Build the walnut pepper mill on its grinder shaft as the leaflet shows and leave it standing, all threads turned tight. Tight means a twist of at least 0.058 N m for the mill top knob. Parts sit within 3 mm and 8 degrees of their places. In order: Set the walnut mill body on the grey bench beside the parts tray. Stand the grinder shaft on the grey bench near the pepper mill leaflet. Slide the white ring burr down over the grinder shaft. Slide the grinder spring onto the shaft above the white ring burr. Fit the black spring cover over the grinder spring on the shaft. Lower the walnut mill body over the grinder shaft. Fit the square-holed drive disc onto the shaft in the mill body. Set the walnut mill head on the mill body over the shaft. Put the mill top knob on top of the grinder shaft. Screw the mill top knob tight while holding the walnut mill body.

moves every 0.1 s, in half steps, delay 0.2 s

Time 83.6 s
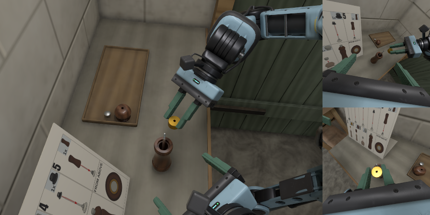C553 R512644341449569449430500571030e578635428 L512626298460557572575475561110e558652213

R491500492500498500500
R492500493
R492500493500498500500
R491500492
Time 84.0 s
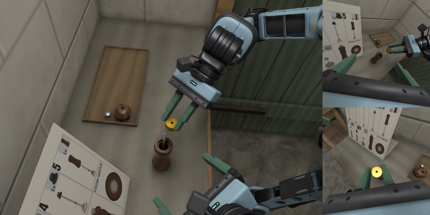C553 R510644339450569449429500570030e576636427 L512626298460557572575475561110e558652213

R491500492
R492500493500498500500
R492500493
R493500491
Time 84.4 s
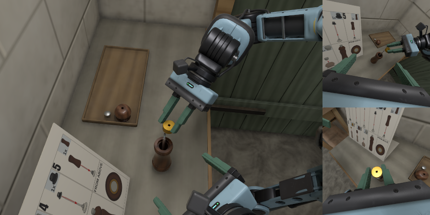C553 R508644337450570448428500569030e574636425 L512626298460557572575475561110e558652213

R494500492
R493504495
R495506497500498500500
R498510497
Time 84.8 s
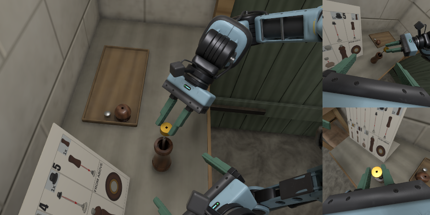C553 R506644336450570448428500569030e573637423 L512626298460557572575475561110e558652213

R499510498
R500512500
R500512500
R500512500
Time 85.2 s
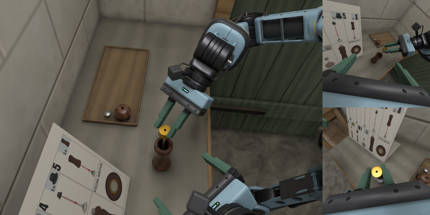C553 R506646335451570448427500568030e573638423 L512626298460557572575475561110e558652213

R500510500
R501510502
R501510502
R500512500
